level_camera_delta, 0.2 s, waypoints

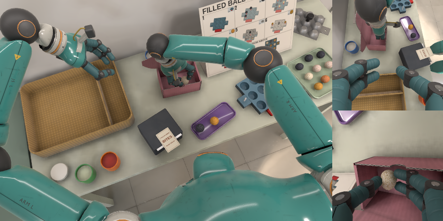R 35 816 482, 35 93 6, -91 36 -22, 18, tips 0 -17 145, 12 18 146, -12 18 147. L -184 575 390, 55 82 14, 24 1 -97, 25, tips 0 22 145, 12 -20 146, -12 -20 146. Base. Camera 885, -4 92 40, 100 4 0

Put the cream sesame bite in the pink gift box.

R506532501500500500498t500500499i500500500m500500500 L499500500499500500501t500500500i500500500m500500500 B500500500
